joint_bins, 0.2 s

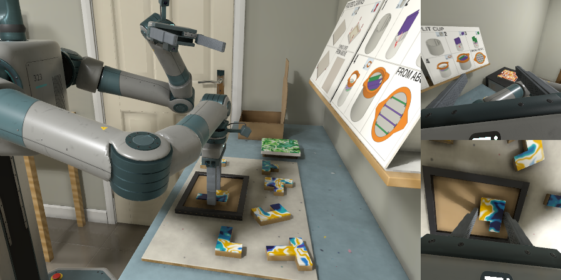R joints 76 24 -80 99 -102 96 83, 599 -78 38, 0 0 -100, -19 -98 0, 67. L joints 68 16 -36 132 -132 75 42, 557 -86 459, 55 -83 -13, -82 -56 13, 128. Torso joints 649. Base. Camera 587 -885 492, 0 94 -34, 100 0 0

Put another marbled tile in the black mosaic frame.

128 128 128 128 128 128 128 146 128 128 128 128 128 128 128 255 128 128 128 128
